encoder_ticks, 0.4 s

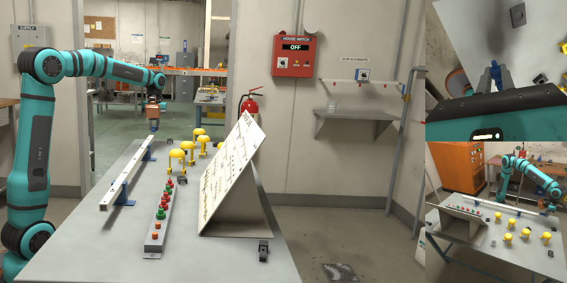R joints -66 4 97 0 78 142, 321 583 96, 0 -1 -100, 97 23 0, 21. Camera 865 -1007 446, -16 96 -24, 98 17 4
1297,2098,3156,2046,2941,3669,21

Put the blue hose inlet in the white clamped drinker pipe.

1293,2105,3183,2051,2903,3705,0
